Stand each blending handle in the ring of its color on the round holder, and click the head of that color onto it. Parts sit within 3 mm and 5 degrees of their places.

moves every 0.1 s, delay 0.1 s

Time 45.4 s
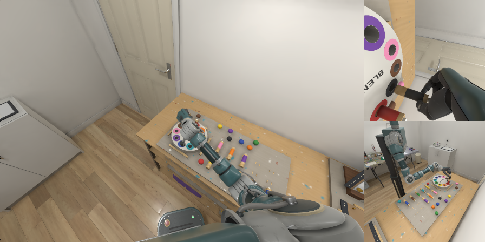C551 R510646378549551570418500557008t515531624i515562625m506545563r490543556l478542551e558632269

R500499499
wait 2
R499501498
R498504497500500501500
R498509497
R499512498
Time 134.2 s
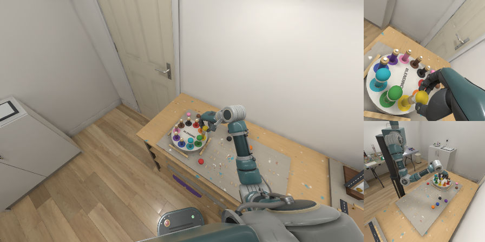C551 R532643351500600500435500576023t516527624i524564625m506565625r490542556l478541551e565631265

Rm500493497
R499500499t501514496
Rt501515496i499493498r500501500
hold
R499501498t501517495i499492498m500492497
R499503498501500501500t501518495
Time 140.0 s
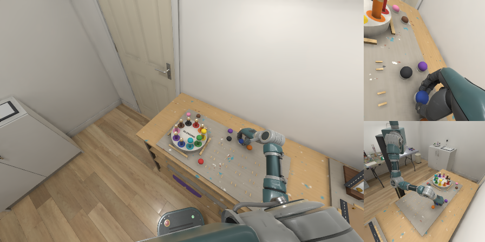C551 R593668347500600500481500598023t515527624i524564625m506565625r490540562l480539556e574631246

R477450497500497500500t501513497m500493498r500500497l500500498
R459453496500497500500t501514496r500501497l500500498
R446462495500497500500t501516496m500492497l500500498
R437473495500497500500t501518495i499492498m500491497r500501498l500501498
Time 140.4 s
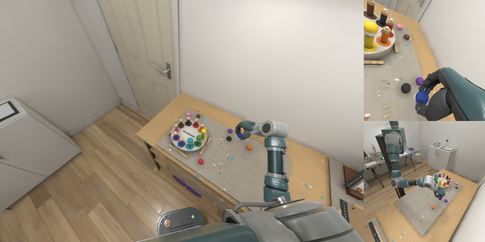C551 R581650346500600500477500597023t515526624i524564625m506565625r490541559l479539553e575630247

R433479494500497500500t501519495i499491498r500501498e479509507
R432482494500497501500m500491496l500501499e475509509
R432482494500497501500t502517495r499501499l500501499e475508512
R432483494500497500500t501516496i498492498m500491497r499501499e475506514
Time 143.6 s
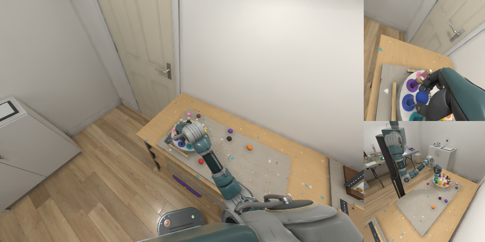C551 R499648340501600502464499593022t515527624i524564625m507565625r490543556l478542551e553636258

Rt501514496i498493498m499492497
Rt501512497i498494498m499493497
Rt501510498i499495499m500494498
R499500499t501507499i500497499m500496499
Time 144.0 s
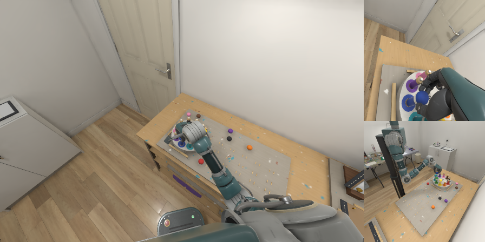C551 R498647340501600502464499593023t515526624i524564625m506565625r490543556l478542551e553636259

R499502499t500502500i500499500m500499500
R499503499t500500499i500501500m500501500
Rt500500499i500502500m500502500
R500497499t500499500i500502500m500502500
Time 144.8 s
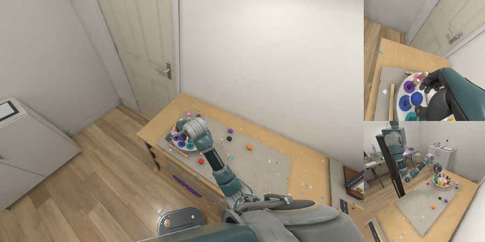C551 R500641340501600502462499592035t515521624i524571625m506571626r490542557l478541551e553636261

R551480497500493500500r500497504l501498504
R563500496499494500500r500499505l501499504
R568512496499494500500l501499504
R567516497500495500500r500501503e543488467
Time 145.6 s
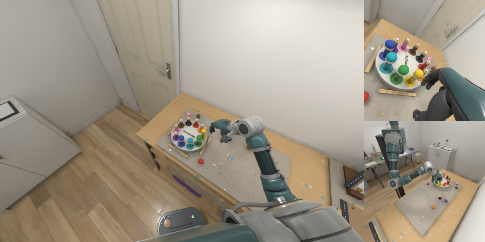C551 R549641338500600501447500585055t515512624i524581625m506581626r490540566l479539559e583626248

R567518497500494499500e522484483
R566517497500494499500e519485489
R566517497500495500500e517486495
R564517497500495500500e515487500
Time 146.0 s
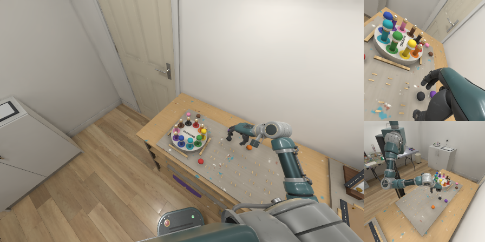C551 R577649338500600501440500580055t515512624i524581625m506581626r490540566l479539560e592620241

R560517497500495499500e513488505
R549517497500496499500
R530519498500497499500
R513519499
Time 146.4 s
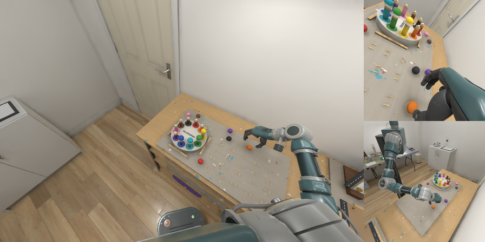C551 R600656337500600501436499577055t515512624i524581625m506581626r490540566l479539560e597615241

R503511499500499499500
R499503499
R499499499500500500500
hold
hold
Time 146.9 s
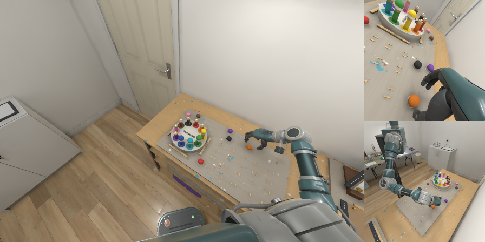C551 R602660337500600500435500576055t515512624i524581625m506581626r490540566l479539560e597615242

hold
R498509499t500502501i500499500m500499500
R498520500t500507501i500493500m500493500
R498525500t500512500i500488500m500488500
R499522499t500512500i500488500m500488500
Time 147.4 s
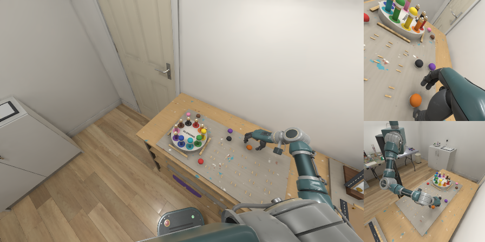C551 R602666337500600500435500576046t515516625i524577625m506577626r490540566l479539560e595617243

R499515499t500511500i499490500
R499508499t500503500m500494500
Rt500504500
Rt501512496i499494498m500494497r500500499l500500499
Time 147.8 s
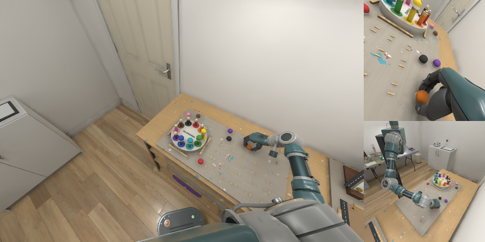C551 R602671337500600500435500576026t515526625i524567626m506567626r490540566l479539560e594618244

Rt503525491i499489496m500489495r500500497l501500497
R499499498t503528489i499487495m500487494
R496489500t503525491i498488496m500488495r500500497l501501497
R490478502t503527490i498486496m499486494r500500497l501501497
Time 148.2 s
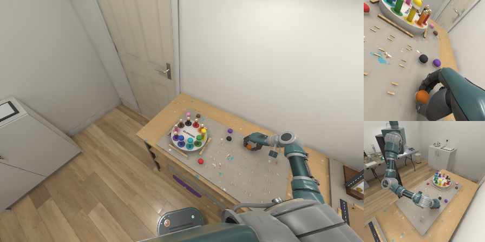C551 R602671337500600500435500576022t515528624i524565625m506566625r490540564l479539557e594618244

R475473509t503526491i498487496m499486495r500500497
R459475514t502524491m500487495r500500497l500500498
R447476520t502522493i498489497m500489496r500500497l500500498
R442477521t502519494i498490497m500490496l500500498
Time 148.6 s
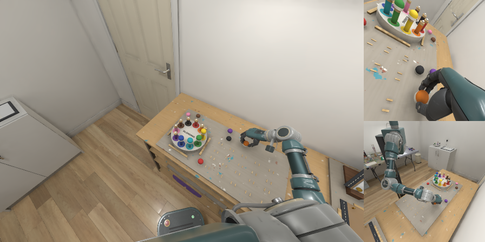C551 R593662341500600500435500576022t515528624i524565625m506566625r490540560l479540554e594618245

R440478522t501517495i498491498m499491497r500501498l500501498
R440478522t501516496i498492498e485508527
R440478522t501515496m500492497e482508531
R440478522t501515496i499493498r499501499l500501499e480507533
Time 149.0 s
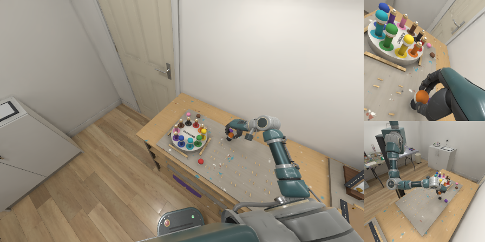C551 R569653350500600500435500576023t515528624i524565625m506566625r491541557l479540552e590620253

R440478521t501514496m500493497e477505535
R441477521r499501499e475504536
R445480519t501515496r500502499e474503535
R453485516t501516495i499492498m500492497e475502530
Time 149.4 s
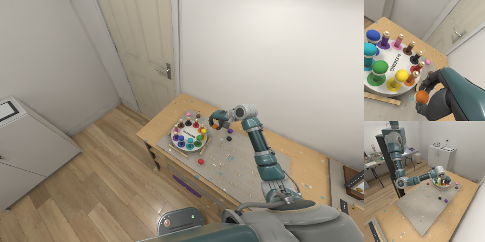C551 R545645359500600500435500576023t515527624i524565625m506566625r490542556l478541551e581623267

R468498510t501518495
R483509505m500491497
R494510501i499491498
R498504499
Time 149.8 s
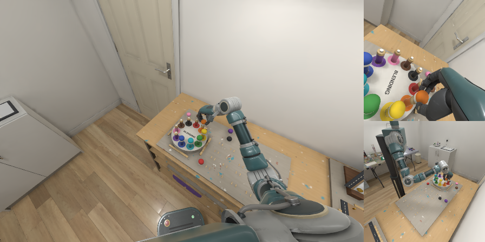C551 R531643364500600500435500576023t515528624i524565625m506566625r490543556l478541551e573623275

hold
Rt501516495i498492497m500492497
Rt501514496i498493498
R500501498501500501500m500493497
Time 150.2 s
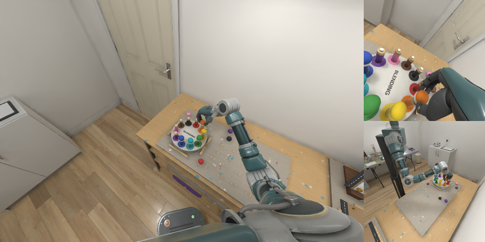C551 R531644364500600500435500576023t515528624i524565626m506566625r490543556l478541551e573624275

R501503497501499502500t501516496m500492497
R501505497t501517495i499492497
R500506498
R499508499
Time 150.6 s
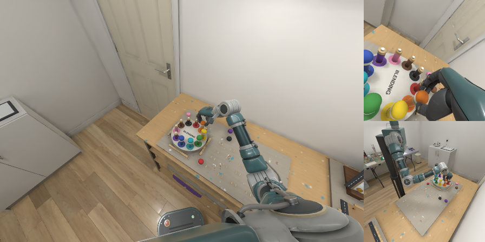C551 R531645364498600501434498575023t515527624i524565625m506566625r490543556l478541551e573624274

R499509498t501519495i499491498m500491497
R499510498t501521493i499490497m500490496
R499511498t501522493m500489496
R499509499t502521493
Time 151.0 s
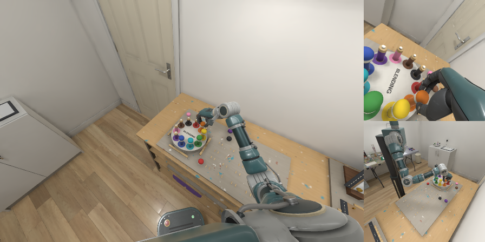C551 R531648364498600501434498575023t515528624i524565625m506566625r490543556l478541551e573625273

hold
R499501498t502522493i498490497
R499495498t502523493i498489497
R499494499t503524492m499488496
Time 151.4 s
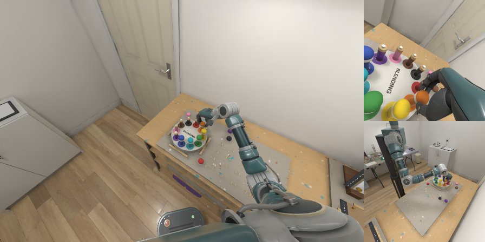C551 R531648364498600501434498575023t515528624i524565625m506566625r490543556l478541551e573625273

hold
Rt502522493i498490497m500489496
Rt502520494m500490496
Rt502518494i498491497
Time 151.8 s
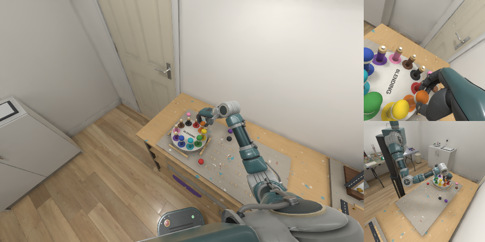C551 R531647364498600501434498575023t515528624i524565625m506566625r490543556l478541551e573625273

Rt501517495i498492498m500491497
R499500499t501509498i499496499m500496498
R499502499t500501500i501500500m501500500
Rt500499500i501501500m500501500
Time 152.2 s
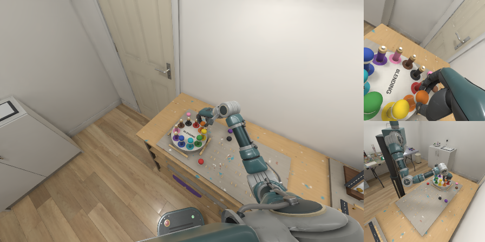C551 R531647364498600501434498575024t515527624i524565625m506566625r490543556l478541551e573625273

R499501498t500499500i500501500m500501500
R499494497500499500500t500499500i500502500m500502500
R499484494500497500500t500498500i500503500m500503500
R498477482500493500500t500492500i500508500m500508500r500498504l500500502
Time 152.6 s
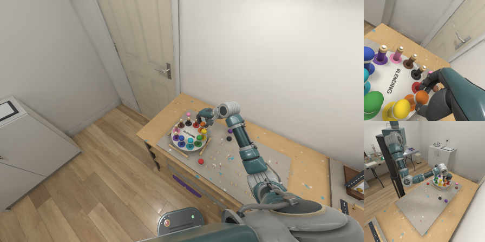C551 R531647363498600500434498575027t515525624i524567625m506568625r490543556l478541551e573625273

R496478464500490500500t500487500i499513500m500512500r500499504l500499503
R495481448500488499500i499511500m500510500r500498507l501498506
R494483440500487499500l500499503e518501469
R493488436500486499500r500500503e516501465
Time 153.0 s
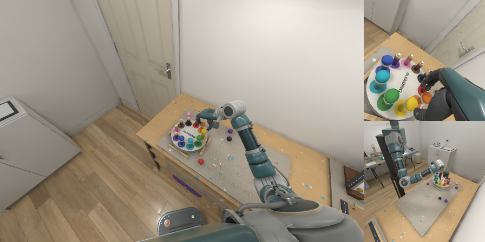C551 R530638351498600501425498566050t515514624i524579625m506580626r490541560l478540554e579623268

R492495435499485499500i500501500r500500502l500500502e516500462
R492509439499484499500r500500502e515499458
R493528448499484500500e511499455
R495542462499486500500r500500501l500500502e506500459
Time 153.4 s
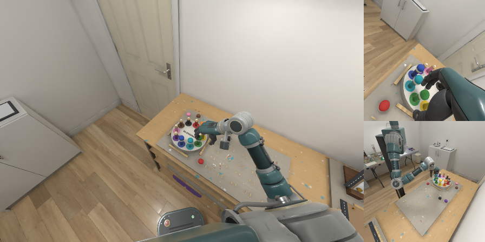C551 R527637326500600501413499549055t515512624i524582625m506581626r490541565l478540557e585624253

R497548478500489500500e500502470
R498543490500493500500
R498533497500496500500l501499501
R499520499
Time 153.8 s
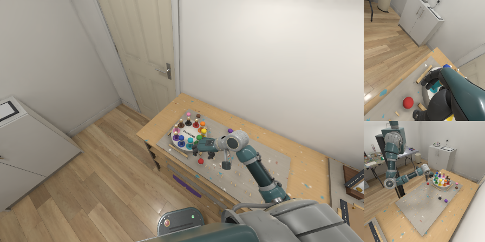C551 R526655316500600500406499534055t515512624i524582625m506581626r490541565l478540559e586624240

R499509499
hold
hold
hold
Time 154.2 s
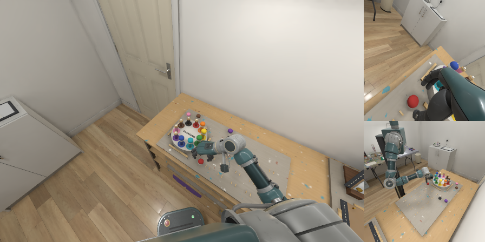C551 R526660315500600501406500533055t515512624i524582625m506581626r490541566l479539560e585625239

hold
R500510499t500503500i500497500m500497500
R500521499t500509500i500492500m500491500
R499527499t500512500i500488500m500487500
R499524499t500511500i500488500m500487500
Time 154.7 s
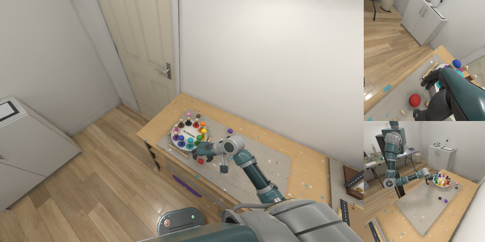C551 R526664315500600500406500533048t515515624i524578625m506578626r490541566l479539560e585625238

R499517499500499499500t500510500i500495500m500494500
R499509499t500503500i500495500m500496500
R499503499500500500500t500499500i500499500
Rt501512496i499493498m500491496r500500499l500501498
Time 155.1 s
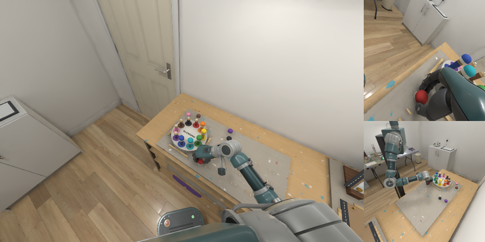C551 R526671315500600500405500532026t515526625i524568626m506567626r490541566l479539560e584626237

Rt503527491i498487496m499486494r500500497l500500497
R500498499t504533487i498484495m499483493l501500497
R500488499t503528490i498487496m499486494r500500497l501500497e501499501
R500474500500499500500t502526491r500500497e504497505
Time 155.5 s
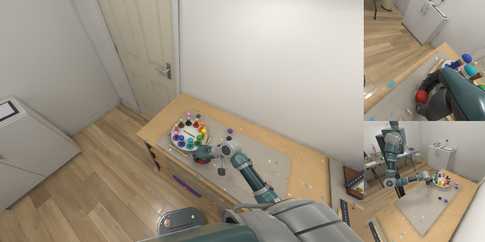C551 R526671315500600500405500532023t515527624i523565625m506564625r490540563l479539557e584626237

R499458501500498500500t501519494i499491497m500490496l500500498e509494512
R499446504500497499500t501516495i499492498m500492497r500500497l500500498e512492521
R498440514500496500500t501514496i500493498m501493497l500501498e510492536
R498442525500495500500r500501497l500501498e505492550
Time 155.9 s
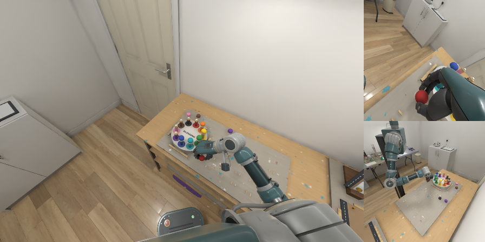C551 R526653317500600500404500529023t515527624i523566625m506564625r490540559l479539554e587624246

R497454541500495500500t501516496m500492497l500501498e497492560
R496468554500496500500t500515496e489491564
R495484563500496500500t500514496i498494498m499493497r499501499l500501499e482490562
R495496566500496500500t501516495i498493498m500492497l500501499e477489557
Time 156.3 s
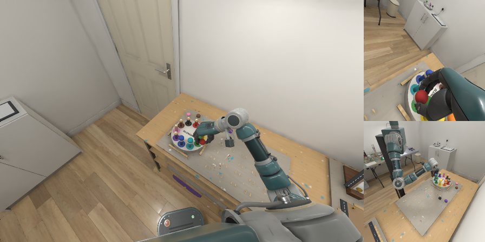C551 R525636335500600500403500523023t515527624i524565625m506565625r490541557l479541552e583620271

R495503566500496500500t502519494i498491497m500490496e474487553
R495506565501497500500t502524492i499488497m500488495r500501499
R496508560501497500500t502526490i499487496m499487494
R497510551501497499500t502528490i498486496m499485494r500501499
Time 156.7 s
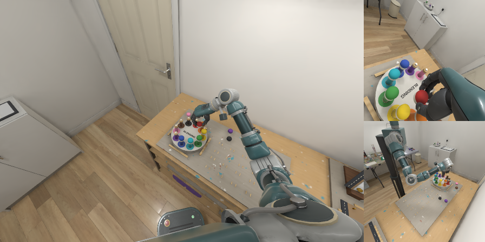C551 R524637359500600499402500519023t515527624i524566625m506565625r490542556l478542551e575615287

R497515533t502527491
R498518516502499500500t502525492m500486495
R499513503t502523492i499488496m500488495
R499505499501500500500t501516496i499492498m500491497
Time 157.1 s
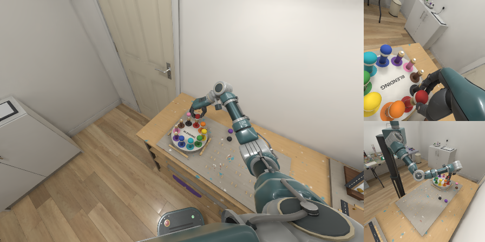C551 R523642374500600499401500516022t515527624i523565625m506564625r490543556l478542551e568610297

Rt501511498i499495499m500494498
Rt501509498i499496499
R499500499t501508498i499497499m500495498
R500501499502500501500t500507498m500496499
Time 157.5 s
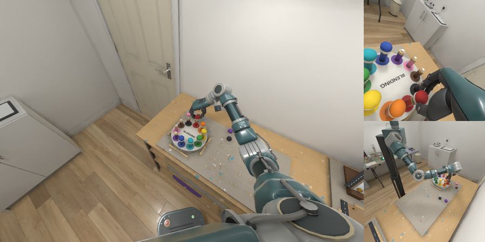C551 R523644374500600500401500516024t515526624i524565625m506564625r490543556l478542551e567611297

R500503499504500502500t500509498
R500506498t501513497i499494499m500494498
R499507499t501516496i499493498m500492497
R499509499
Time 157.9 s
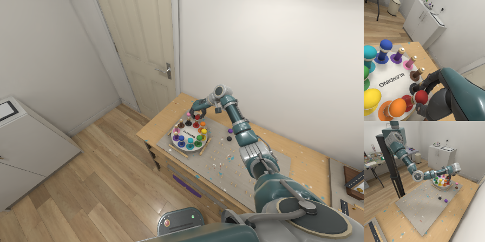C551 R523645375498600503401498516024t515526624i523566625m506565626r490543556l478542551e568612295

R499509499t501514496
R499510498t501515496
R499512498t501517495i499492498m500491497
Rt502521494i499490498m500490496
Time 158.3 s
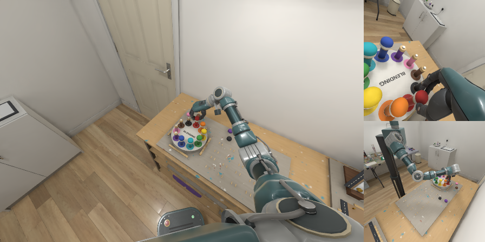C551 R523648375498600504401498516023t515526624i523565625m506564625r490543556l478542551e567613295

R500508498t502524493i499489497m499488496
R500502498t502525492m499488495
R500495498t502524492
R500495498t502523493m500489496
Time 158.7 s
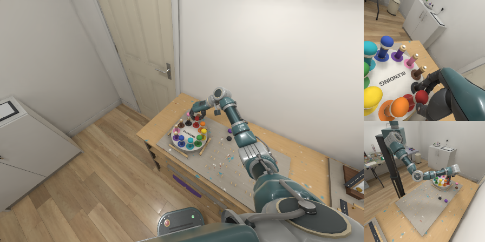C551 R523648376498600504401498516023t515527624i524565625m506564625r490543556l478542551e567613296

Rt502519495i498492498m500491497
R499497497t501514497i499494499m500493498
Rt501512497i499495498m500494497
Rt501510498m500494498
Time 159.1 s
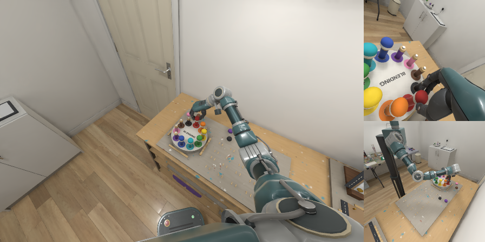C551 R523647375498600503401498516023t515527624i524565626m506564626r490543556l478542551e567612295

Rt501508498i499496499m500496498
hold
Rt501510498m500495498
Rt501512497i499495498m500494498
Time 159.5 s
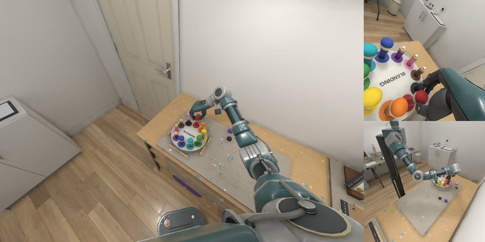C551 R523647375498600503401498516024t515526624i524566625m506564625r490543556l478542551e567612295

Rt501511497
R499501499t500505499i500498499m500497499
R499503499t500499500i500500501m500501500
R499503499t500499500i500501501
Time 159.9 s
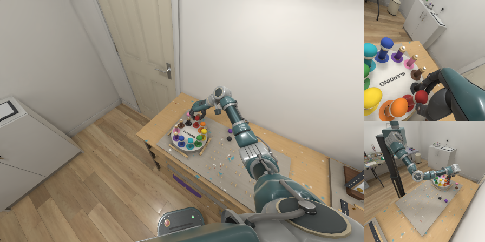C551 R523647375498600503401498516024t515526624i524566625m506565625r490543556l478542551e567612295

Rt500498500i500502500m500502500
R500494498500504500500t500498500i500503500m500502500
R499487499500510500500t500496500i500504500m500504500
R498487509500517500500t500491500i500509500m500510500r500498504l500499504
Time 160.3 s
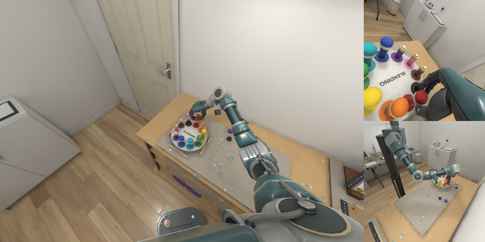C551 R523647375498600503402498517029t515524624i524568626m506567626r490543556l478542551e567613295

R494493524500523500500t500488500i500513500m500514500r500499504l500499503
R490503540499528500500t500492500r500498507l501498506
R488512551499530500500i500505500l500500503
R488517551499531500500r500500503l500500503
